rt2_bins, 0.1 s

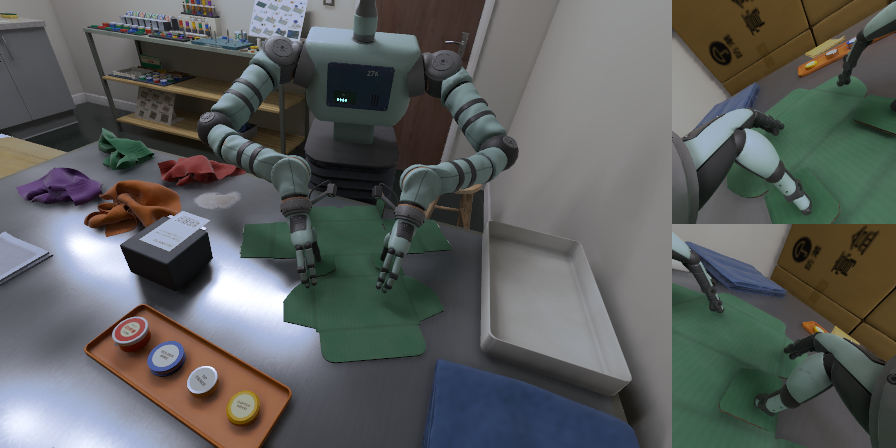R 634 -67 23, 16 31 -94, 99 -1 16, 73, tips 18 4 104, 18 89 104, 3 90 105. L 628 74 24, 14 -30 -94, -99 3 -16, 81, tips 4 14 100, 18 -89 104, 3 -90 106. Base. Camera 1133 -25 509, -80 -1 -59, -6 100 7

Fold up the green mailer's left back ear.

0 128 128 128 128 128 128 0 128 128 128 128 128 128 128 128 128 128 128 128 128 128 127 14 130 127 128 128 128 128 128 128 128 128 128 128
